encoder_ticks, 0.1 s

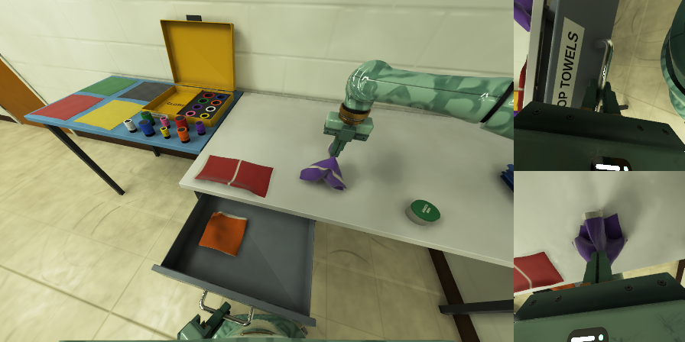R joints 109 39 -104 83 128 -99 91, 574 -247 934, 0 0 -100, -31 -95 0, 2. L joints -41 29 -31 121 -42 -8 -38, 195 87 697, 66 -55 -51, -53 14 -84, 12. Torso joints 268. Base. Head 0 49. Camera 173 0 1300, 66 0 -75, 0 -100 0
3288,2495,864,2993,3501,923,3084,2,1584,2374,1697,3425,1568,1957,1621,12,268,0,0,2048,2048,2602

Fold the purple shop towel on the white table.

3293,2519,856,3061,3490,935,3123,0,1585,2374,1696,3425,1569,1955,1621,0,268,0,0,2048,2047,2601
